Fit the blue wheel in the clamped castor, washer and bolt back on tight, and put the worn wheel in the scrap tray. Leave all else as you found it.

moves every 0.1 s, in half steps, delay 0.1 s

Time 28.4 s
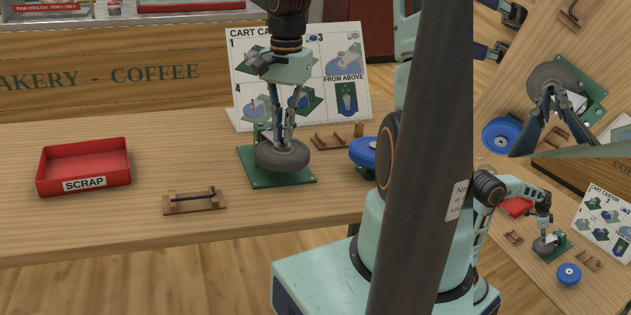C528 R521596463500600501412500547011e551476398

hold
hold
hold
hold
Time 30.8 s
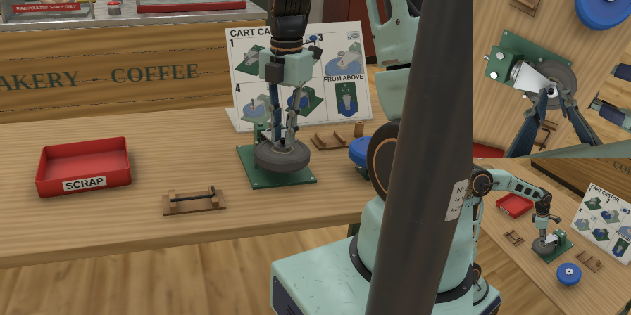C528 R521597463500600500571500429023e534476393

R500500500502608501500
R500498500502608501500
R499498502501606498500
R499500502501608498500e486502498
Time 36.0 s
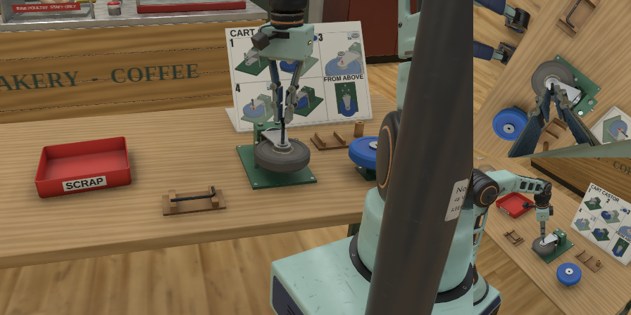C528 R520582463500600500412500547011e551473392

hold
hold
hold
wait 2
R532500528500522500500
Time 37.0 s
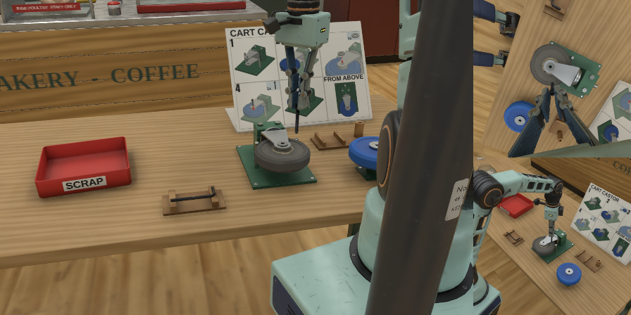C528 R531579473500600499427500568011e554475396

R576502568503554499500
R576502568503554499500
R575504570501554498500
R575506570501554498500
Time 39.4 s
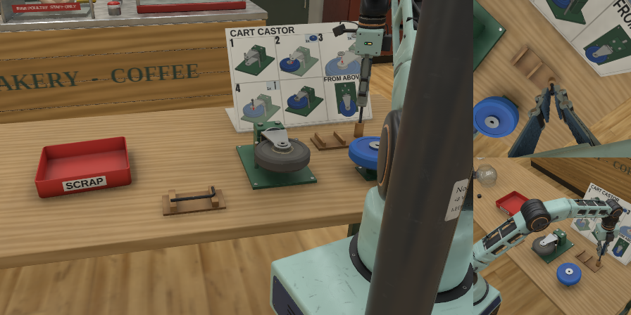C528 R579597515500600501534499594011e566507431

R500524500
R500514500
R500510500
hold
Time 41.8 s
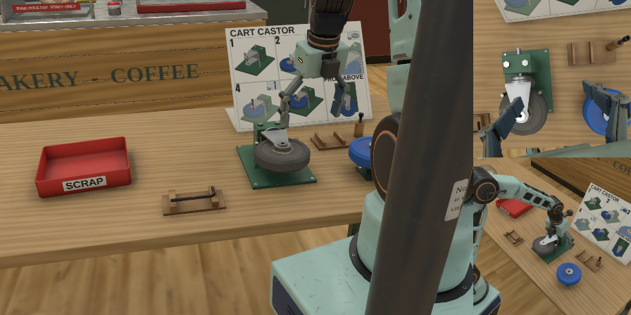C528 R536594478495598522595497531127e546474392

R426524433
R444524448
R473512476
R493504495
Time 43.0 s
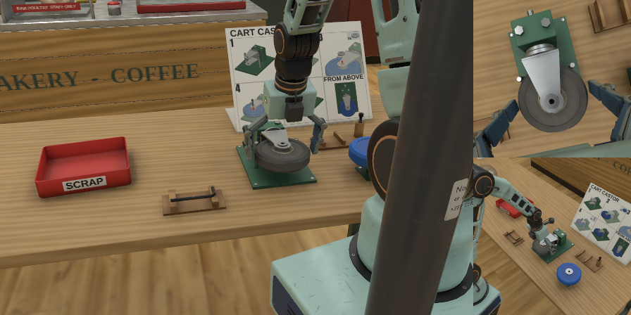C528 R520611464496597524598500518138e537475394

hold
R500500500500500500460
R500500500500500500460
R500500500500500500460
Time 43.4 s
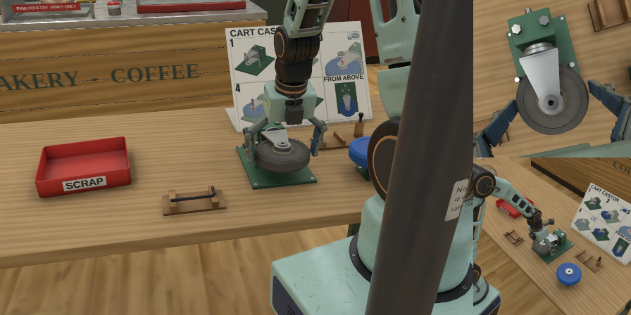C528 R521612464496597524599500517138e537476394

R500500500500500500460
R500500500500500500460
R500500500500500500490
R500500500500500500490
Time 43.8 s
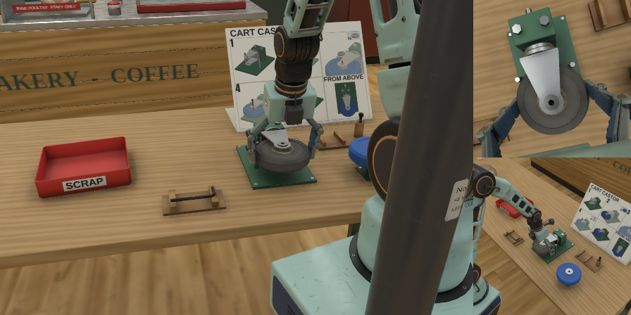C528 R520612464496597524599500517124e537476394

R500500500500500500490
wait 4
R502500494
R503500488
R502500484
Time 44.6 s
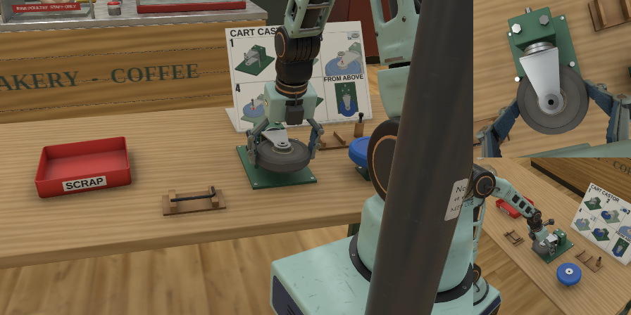C528 R521612464496597524599500517124e537475394

R502500479
R502500460
R497498438
R470498442
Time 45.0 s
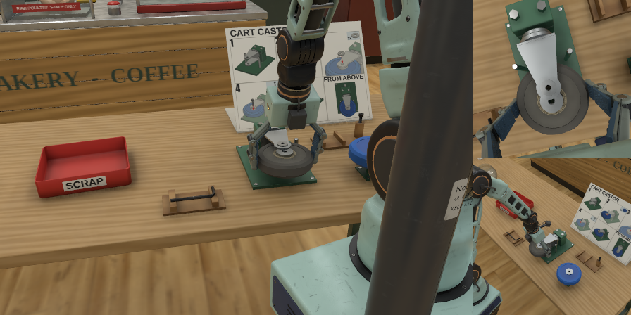C528 R521612457496597524599500517124e538474391

R439498459
R419498475
R418498479
R445498486
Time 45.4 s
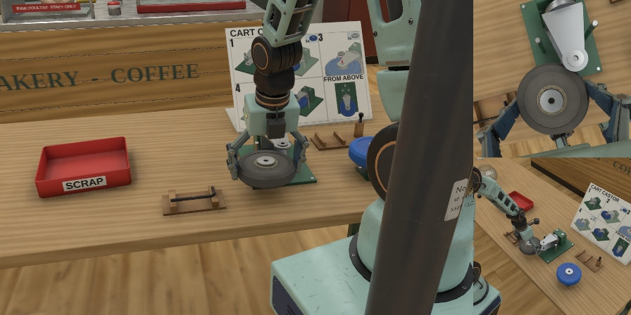C528 R508612448496597524599500517124e532473385

hold
R500496500
hold
hold
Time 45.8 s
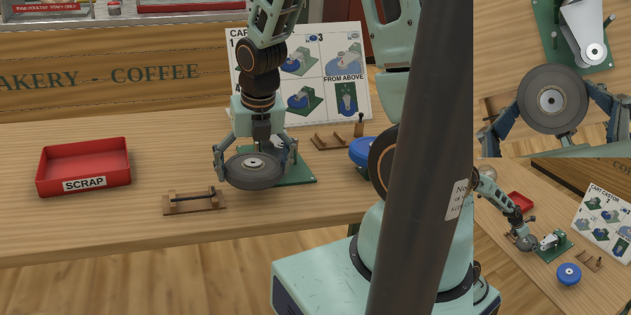C528 R503612447496597524599500517124e529473384

hold
hold
R500496500
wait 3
R461482484
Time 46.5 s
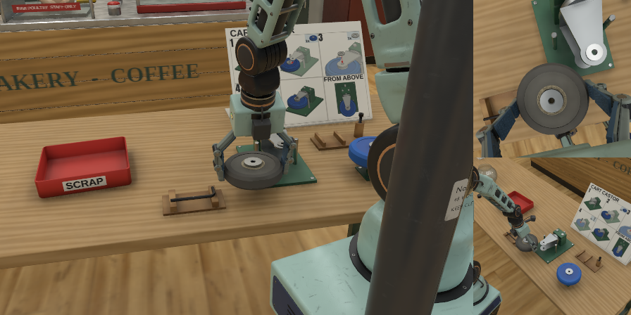C528 R503612447496597524599500517124e529473384

R422468474500498500500
R404468486501492498500
R406482508500484500500
R401494524499480502500
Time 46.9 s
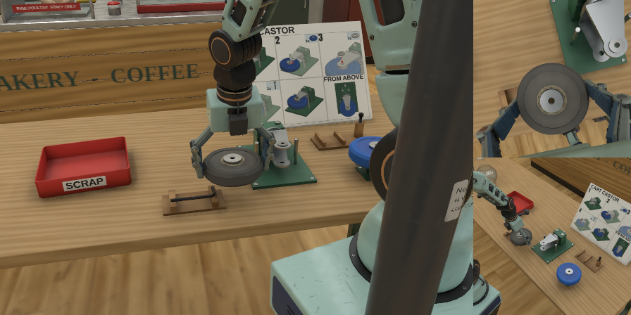C528 R490607444496597524598499519124e525473380

R401498530501480503500
R397498535501478503500
R397498535501478503500
R397498533502480501500
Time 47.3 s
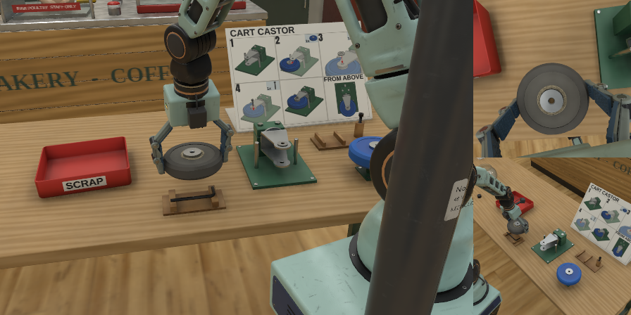C528 R469606450492597522594500534124e516478386

R398496531502480501500
R397496533501478503500
R399498534499478502500
R399498534501480503500
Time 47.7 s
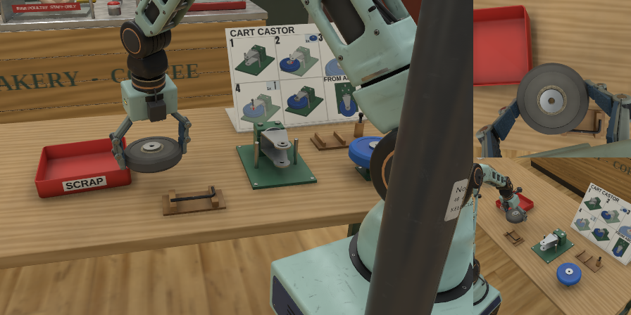C528 R446606457489597521588499548124e506487394

R396498532501480503500
R397498533502480501500
R397496535502480501500
R396496532501478503500
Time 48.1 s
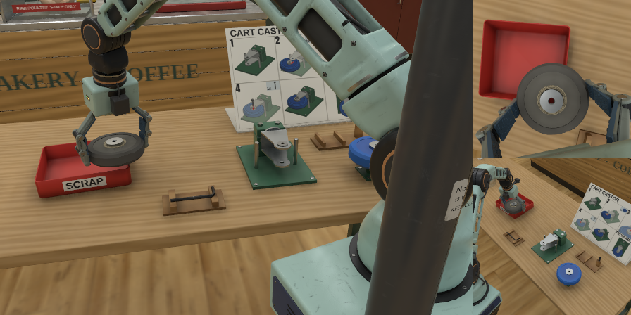C528 R424606464487597518579499561124e496501402

R401496530503480503500
R438496520503488503500
R477494508
hold
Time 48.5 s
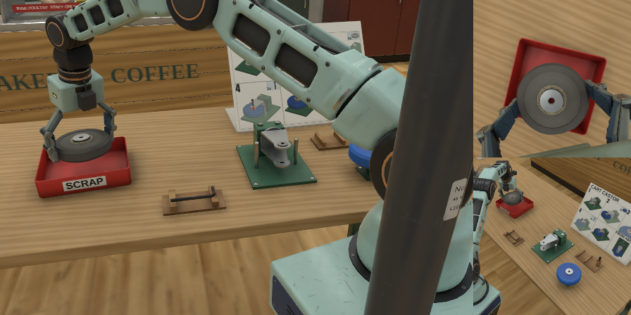C528 R406607470484597516571499571124e486519408

R501494503
hold
R500500500
R503520503
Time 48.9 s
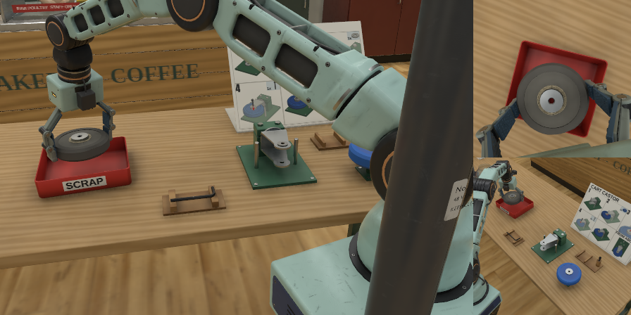C528 R406606471483597517570500571124e486519408

R505544504500502500500
R505562504
R502560501
R502546501
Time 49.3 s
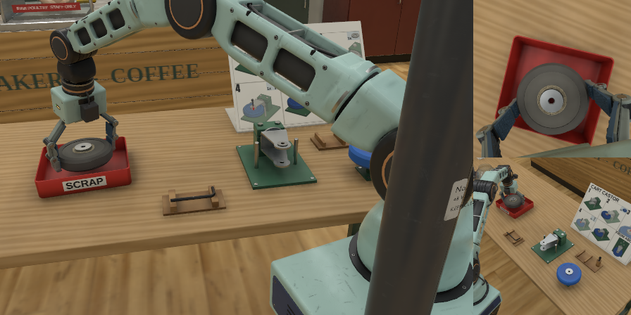C528 R406615471483597517571500570124e485522409

R500524500
R501506498
hold
hold
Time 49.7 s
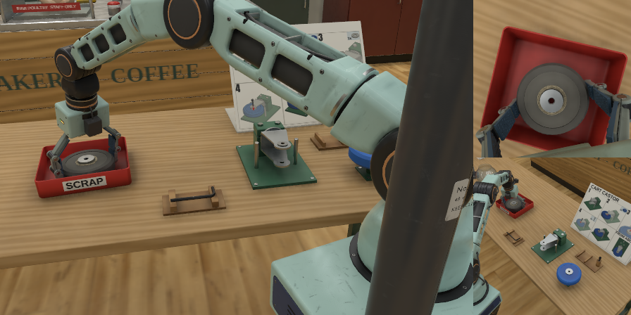C528 R406621472483597517571500570124e485525410

R500506500500500500514
R500506500500500500512
R500502500
hold
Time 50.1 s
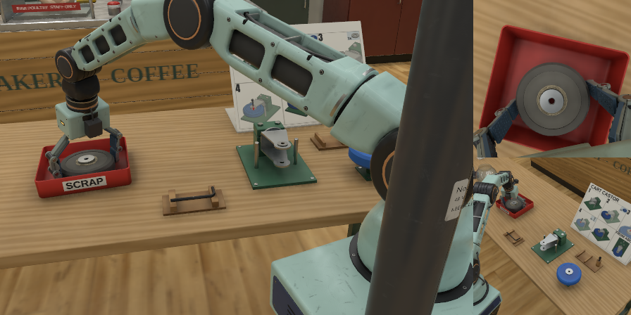C528 R406622472483597517571500570136e485525410

R500474500
R500428500
R509402499498502499500
R526410500496506498500
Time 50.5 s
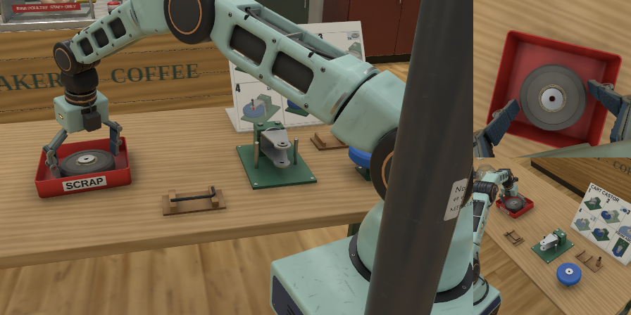C528 R406615472483597517571500570136e486522409

R548438500495516496500
R572460499492526494500
R591478499488532493500
R601488501486534492500
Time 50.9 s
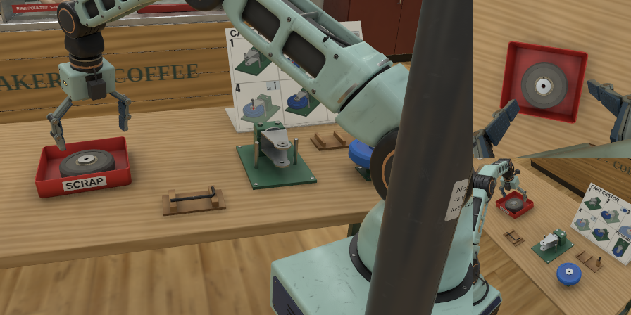C528 R416600471486598516578501562136e492510407

R602490499486536492500
R603490497486536492500
R603490497486534492500
R603492497486534492500
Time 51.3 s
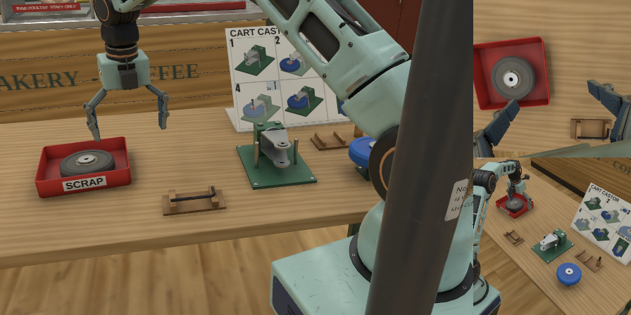C528 R438598471494599508592502539136e501500406

R605492498488530493500
R607494499492520494500
R611496499494512498500
R611498499
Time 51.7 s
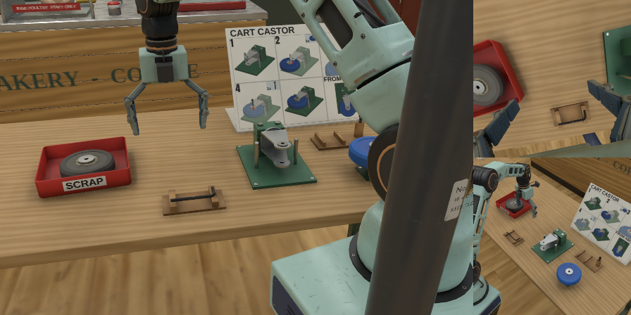C528 R460596470499600501598500519136e510492406

R614500497
R614500497
R616500498
R613500499
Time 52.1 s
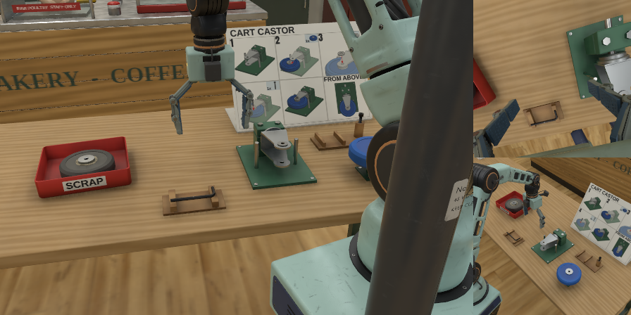C528 R485596470499600500598501517136e522484402

R611500499
R611500499
R612502497
R612502497
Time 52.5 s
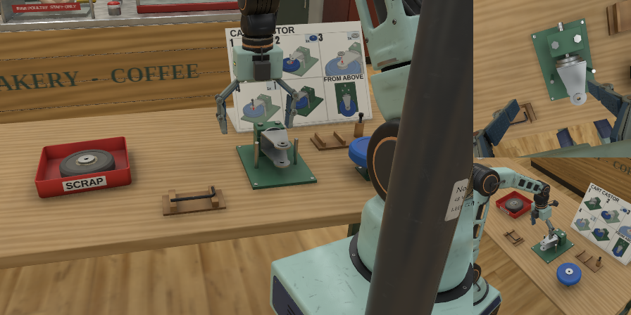C528 R509596469499600500598501518136e533479399

R612500497
R611500499
R613502499
R615502500
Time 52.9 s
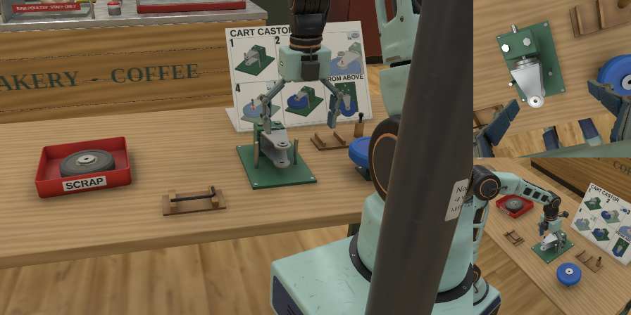C528 R534597469499600501598500518136e542476397

R611500499
R612500497
R612502497
R614502497
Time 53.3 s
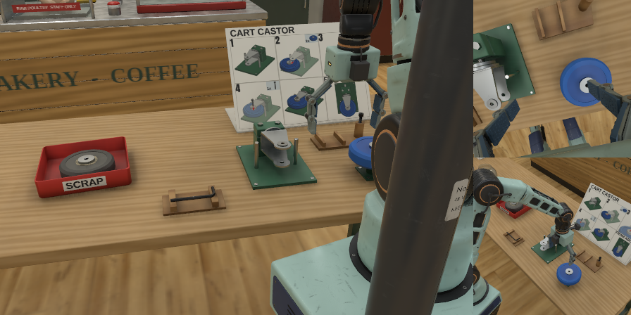C528 R558597468499600500598500518136e550476397

R588500497
R544500499
hold
hold
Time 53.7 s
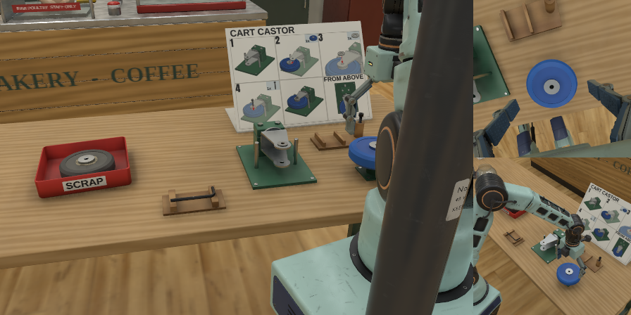C528 R576597468499600500598501518136e556477399

hold
hold
hold
R497502501
hold
